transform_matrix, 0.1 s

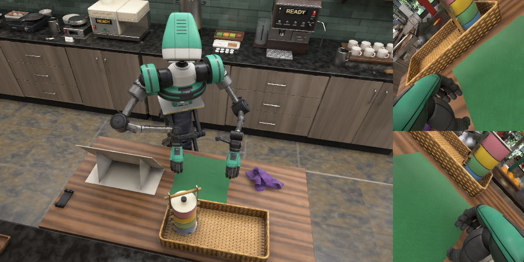R 434 -138 852, -2 1 -100, 96 -29 -2, 44, tips 15 18 125, 21 76 125, 4 76 125, -13 76 122, -28 79 109. L 565 116 865, -2 2 -100, -86 50 2, 44, tips 15 -17 125, 21 -76 126, 4 -77 125, -13 -76 121, -28 -79 109. Base. Camera 1467 -390 2103, -70 24 -67, 31 95 1
right matrix: 0.293 0.956 -0.022 0.434 0.956 -0.292 0.010 -0.138 0.003 -0.024 -1.000 0.852; gripper: 0.044; thumb: 0.015 0.018 0.125; index: 0.021 0.076 0.125; middle: 0.004 0.076 0.125; ring: -0.013 0.076 0.122; little: -0.028 0.079 0.109
left matrix: -0.503 -0.864 -0.016 0.565 -0.865 0.502 0.022 0.116 -0.011 0.025 -1.000 0.865; gripper: 0.044; thumb: 0.015 -0.017 0.125; index: 0.021 -0.076 0.126; middle: 0.004 -0.077 0.125; ring: -0.013 -0.076 0.121; little: -0.028 -0.079 0.109
base: 0.000 0.000 0.000

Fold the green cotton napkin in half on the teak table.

right matrix: 0.293 0.956 -0.022 0.434 0.956 -0.292 0.011 -0.137 0.004 -0.024 -1.000 0.852; thumb: 0.015 0.017 0.125; ring: -0.012 0.076 0.122
left matrix: -0.500 -0.866 -0.007 0.571 -0.866 0.499 0.020 0.107 -0.014 0.017 -1.000 0.855; ring: -0.013 -0.077 0.122
